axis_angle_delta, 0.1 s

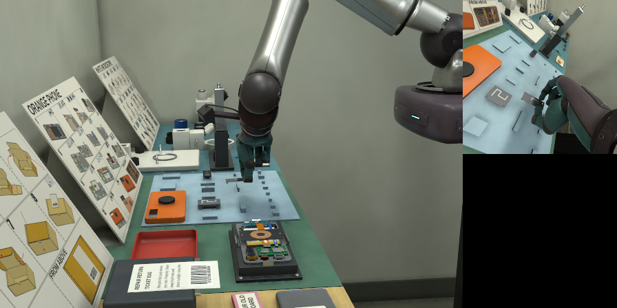R 502 40 52, 1 0 -100, 2 -100 0, 5, tips 18 31 107, 18 60 108, 6 43 70, -10 40 62, -22 39 56. Base. Camera 590 1148 406, -5 -97 -25, -100 6 -2

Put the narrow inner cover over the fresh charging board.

position: -2.0 7.1 -0.1; rotation: 0.07 1.00 -0.07 0.3; gripper: 0.2; thumb: 0.0 0.2 -0.1; index: 0.0 -0.3 -0.1; middle: 0.0 0.0 0.0; ring: 0.0 0.0 0.0; little: 0.0 0.0 0.0
base: 0.0 0.0 0.0
